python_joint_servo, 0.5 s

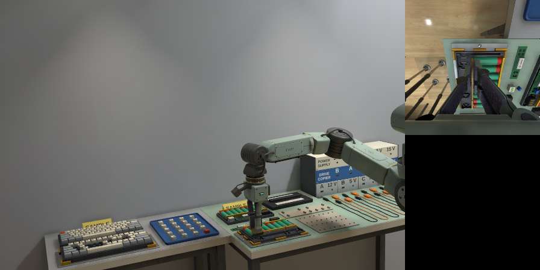R joints 12 107 -86 99 -73 91 13, 620 319 858, 2 0 -100, 97 -26 2, 3. Torso joints 561. Camera -548 1328 1453, 81 -56 -18, -58 -82 -6
arm.servo_j([0.212, 1.872, -1.507, 1.734, -1.278, 1.587, 0.222])
arm.gripper.move(0.003)
torso.move(0.561)

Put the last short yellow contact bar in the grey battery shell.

arm.servo_j([0.213, 1.860, -1.525, 1.748, -1.303, 1.565, 0.229])
arm.gripper.move(0.000)
